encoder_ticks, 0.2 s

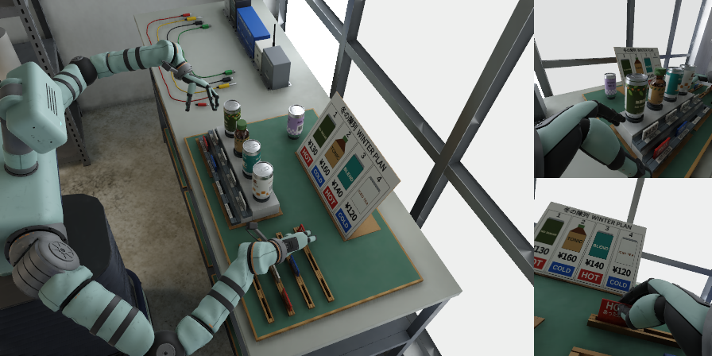R joints 54 57 -32 91 48 -43 80, 712 -241 42, 42 48 -77, 91 -26 33, 0, tips 16 51 97, 18 63 107, 3 60 106. L joints 47 73 -16 93 131 -70 36, 579 273 115, -18 -68 -71, -97 26 0, 74, tips 13 5 105, 18 -80 107, 4 -84 106. Torso joints 132. Base. Camera 357 -796 1089, 25 58 -78, 93 -35 4
2663,2695,1690,3087,2593,1556,2961,0,16,51,97,18,63,107,3,60,106,2588,2879,1863,3101,3539,1254,2456,74,13,5,105,18,-80,107,4,-84,106,132,0,0,2048

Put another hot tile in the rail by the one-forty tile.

2674,2710,1699,3119,2613,1517,2983,0,17,57,93,18,59,107,3,56,105,2587,2879,1863,3102,3539,1255,2456,75,13,5,105,18,-84,106,4,-84,106,132,0,0,2048
